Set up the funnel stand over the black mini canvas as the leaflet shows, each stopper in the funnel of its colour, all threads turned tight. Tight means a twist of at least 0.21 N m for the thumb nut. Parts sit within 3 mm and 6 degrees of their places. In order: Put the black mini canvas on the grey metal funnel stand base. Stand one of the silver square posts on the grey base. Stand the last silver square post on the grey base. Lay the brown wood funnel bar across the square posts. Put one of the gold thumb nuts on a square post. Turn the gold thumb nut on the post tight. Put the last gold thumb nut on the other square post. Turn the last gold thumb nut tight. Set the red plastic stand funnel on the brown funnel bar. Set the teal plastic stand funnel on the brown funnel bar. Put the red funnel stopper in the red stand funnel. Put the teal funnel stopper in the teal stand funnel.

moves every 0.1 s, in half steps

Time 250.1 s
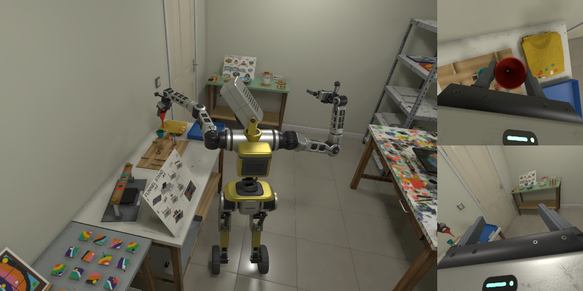C533 R659649648464509593593514535110e679714579 L397718689463589527559500581058e474684632

L483450409500472500500
L479460398500468500500
L480464394498468500500
L480468394498468500500
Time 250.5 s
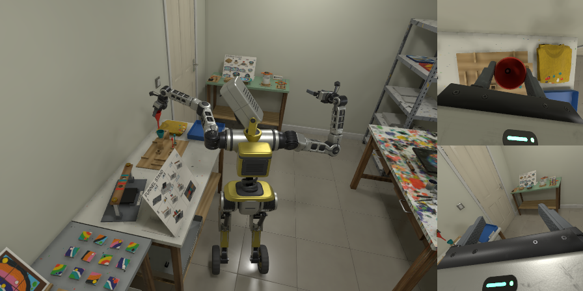C533 R659649648464509593593514535110e679714579 L394710670459589519541500591058e481680634

L480474394498468500500
L479480392500468500500
L479482390500468500500
L481486389498468498500
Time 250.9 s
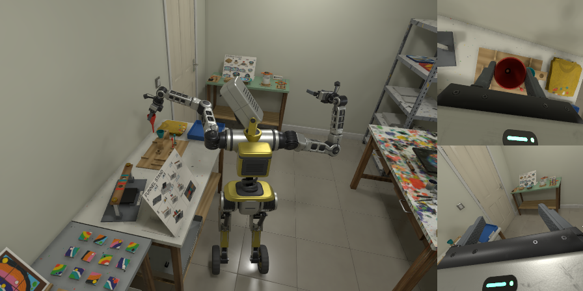C533 R659649648464509593593514535110e679714579 L389705644455589507516500599058e482678633

L481490389498468498500
L481494389500466500500
L481494389500466500500
L481494389498466500500
